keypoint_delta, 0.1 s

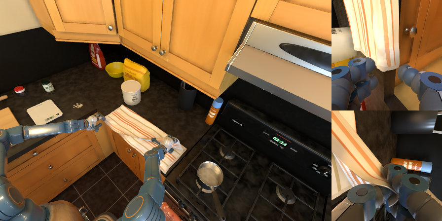R 102 817 507, 51 40 76, 27 -91 30, 0, tips 0 0 112, 21 4 117, -21 3 116. L -392 925 700, 48 59 65, -35 81 -47, 28, tips 0 26 116, 15 -25 117, -15 -24 118. Camera 1870, 6 74 67, 100 -8 0

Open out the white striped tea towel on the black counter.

R493508483500509494501509496t500510490i495488492m506491494 L500500500498504498501497502t500500500i500500499m500500500
